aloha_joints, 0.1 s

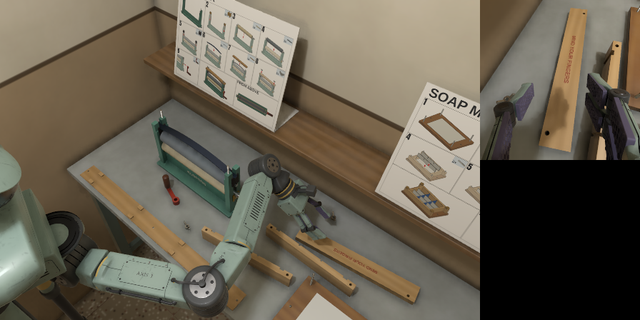R joints 54 93 -84 93 -135 98 90, 864 -220 905, 41 -62 -67, -84 -55 0, 66. Torso joints 594. Base. Camera 340 -640 1911, 34 57 -75, 84 -54 -2
[0.941, 1.618, -1.467, 1.628, -2.355, 1.718, 1.572, 0.55, 0.594, 0.000, 0.000, 0.000]

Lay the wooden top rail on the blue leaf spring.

[0.881, 1.643, -1.528, 1.496, -2.330, 1.744, 1.667, 0.55, 0.595, 0.000, 0.000, 0.000]
